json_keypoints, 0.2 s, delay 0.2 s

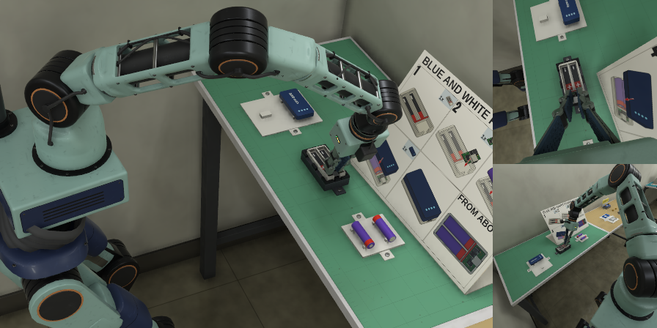R 554 -153 52, 4 41 -91, 100 -9 0, 12. Base. Camera -287 -1130 1204, 39 62 -68, 87 -49 5
{"arm": {"points": [549.3, -201.7, 160.9, 538.3, -151.2, 51.5, 570.0, -154.1, 51.6]}, "base": [0.0, 0.0, 0.000]}

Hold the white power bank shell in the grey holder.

{"arm": {"points": [549.6, -200.8, 159.5, 531.0, -150.5, 49.6, 577.6, -154.9, 49.7]}}
